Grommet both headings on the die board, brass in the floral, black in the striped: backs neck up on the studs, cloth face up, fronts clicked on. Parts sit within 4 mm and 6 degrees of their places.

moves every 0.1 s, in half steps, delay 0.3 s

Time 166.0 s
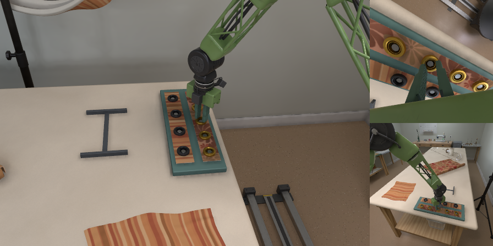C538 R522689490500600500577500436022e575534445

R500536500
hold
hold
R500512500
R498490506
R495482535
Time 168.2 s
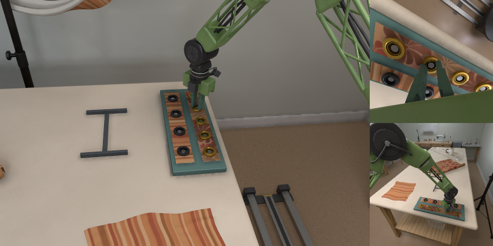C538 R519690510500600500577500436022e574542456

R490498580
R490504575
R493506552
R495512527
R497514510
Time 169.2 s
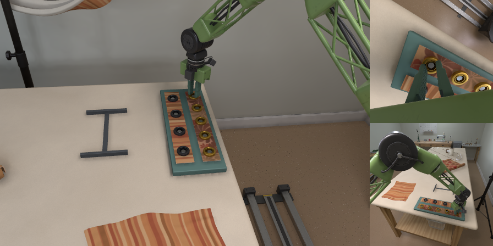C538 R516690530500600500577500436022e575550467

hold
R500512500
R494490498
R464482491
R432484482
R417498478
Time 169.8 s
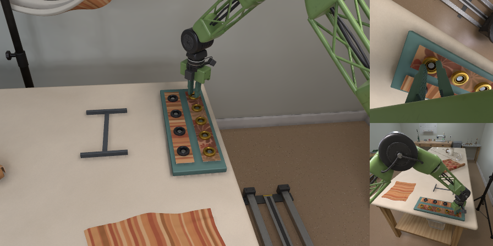C538 R516690530500600500577500436022e575550467

R423504480
R445506485
R471512491
R488514498
R497518500
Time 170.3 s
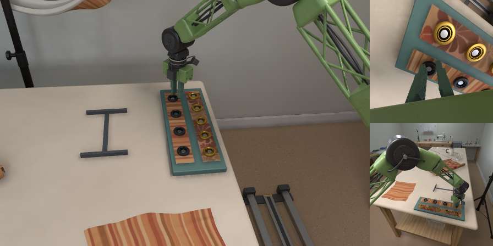C538 R498688525500600500577500436022e566554463

R502526501
R502536501
R500538500
hold
hold
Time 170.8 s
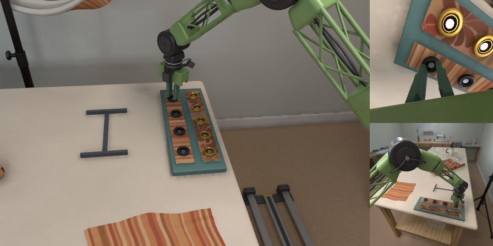C538 R496690524500600500577501436022e563556463

R502512501
R502490494
R507482457
R512482416
R513492399
R511504405
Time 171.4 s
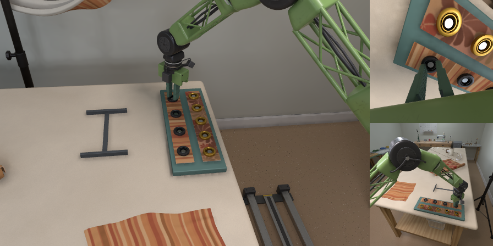C538 R496689523500600500577500436022e563556462

R510508435
R505510465
R503516487
R501520496
R500526500
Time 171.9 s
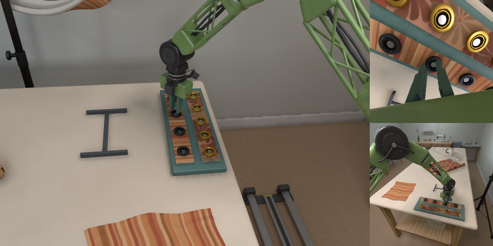C538 R499689501500600500577500436022e564545449

R500536500
R500538500
hold
hold
R500512500
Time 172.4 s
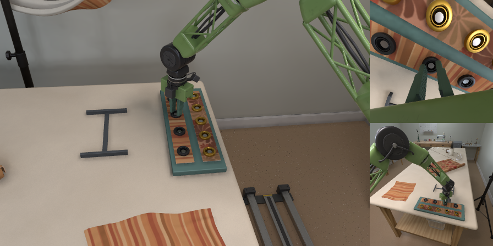C538 R499690500500600500577501436021e563545449

R501490493
R506482455
R509482417
R510494400
R513504406
R510506435
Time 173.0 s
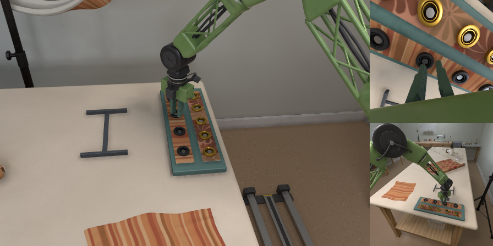C538 R500688493500600500577500436022e564543446

R505510465
R502518488
R500520497
R500524500
R500536500
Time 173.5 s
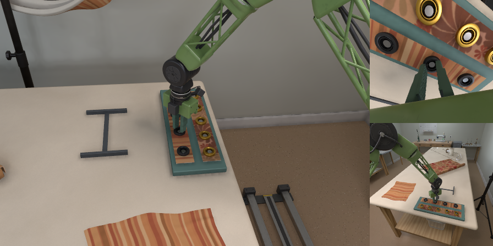C538 R502690475500600500577500436022e564537435

R500538500
hold
hold
R500510500
R501488493
R506482455
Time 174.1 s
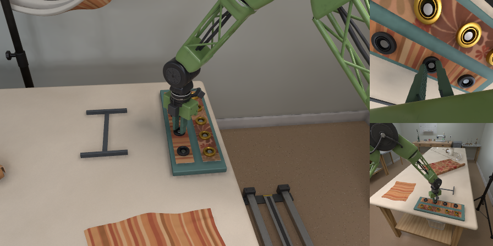C538 R502690475500600500577500436021e563537436

R512484416
R510494400
R513502406
R510506435
R505510465
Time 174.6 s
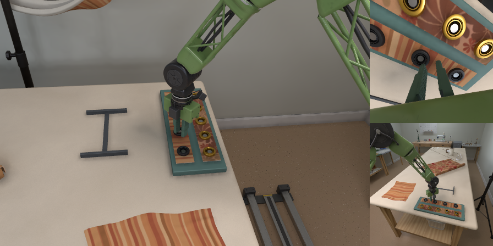C538 R504688465500600500577500436022e565533429

R502518488
R500522497
R498524499
R500534500
R500536500
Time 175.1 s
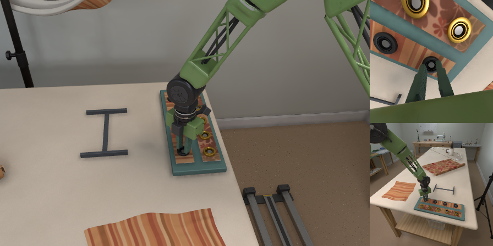C538 R506690450500600500577500436022e563531421

hold
hold
R500520500
R500506500
R500490500
R501476498
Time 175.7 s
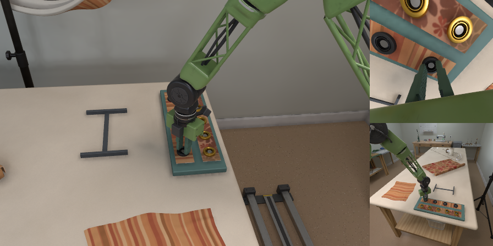C538 R506690450500600500577500436022e563531421

R501478498
R500492500
hold
hold
R500484500500500500540
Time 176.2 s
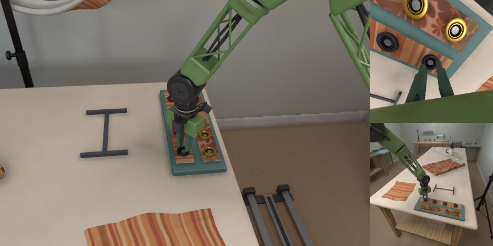C538 R506687450500600500577500436022e565529420

R500466500500500500540
R504440498500500500540
R508424496500500500540
R515414492500500500540
R521412487500500500540
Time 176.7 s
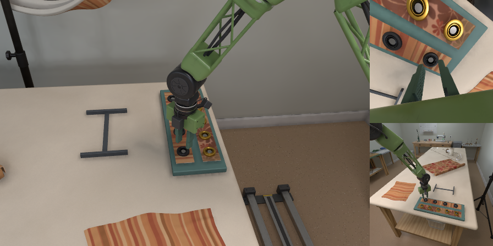C538 R506681450500600500577500436038e567527419

R530420483500500500531
R538430479
R535450482
R527472486
R514490493
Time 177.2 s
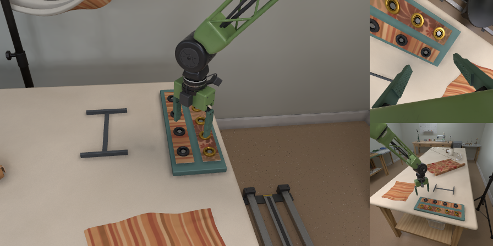C538 R512659446500600500577500436104e583514411

hold
hold
hold
hold
hold
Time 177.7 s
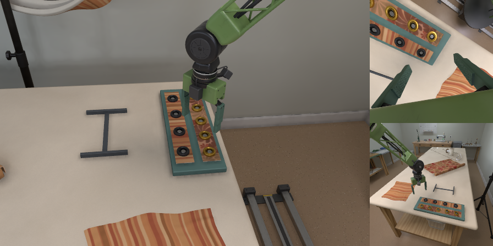C538 R517653444500600500577500436104e591509407

hold
hold
hold
hold
hold
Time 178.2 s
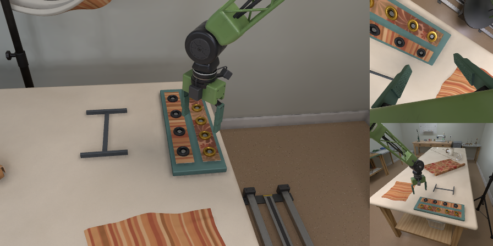C538 R517653444500600500577500436104e591509407

hold
hold
hold
hold
hold
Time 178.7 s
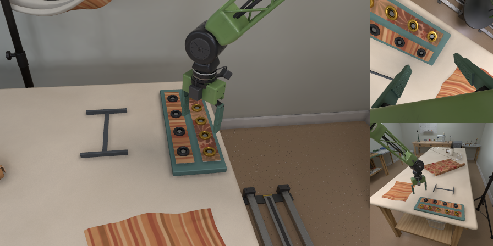C538 R517653444500600500577500436104e591509407

done
